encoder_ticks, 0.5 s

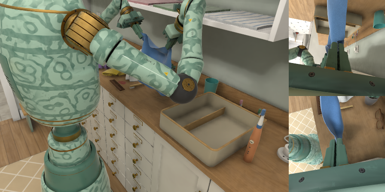R joints 52 41 -21 117 -132 124 -73, 429 -168 324, 10 62 -78, 99 -6 8, 2. L joints 54 28 -34 117 114 -102 11, 430 37 320, 10 -75 -65, 100 7 7, 2. Torso joints 388. Base. Camera -200 -851 600, 52 70 -49, 81 -58 3
2644,2512,1808,3377,547,3459,1220,2,2668,2372,1664,3381,3349,884,2173,2,388,0,0,2048

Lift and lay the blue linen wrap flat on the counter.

2635,2532,1820,3372,563,3458,1204,0,2663,2388,1674,3384,3362,884,2163,2,388,0,0,2048
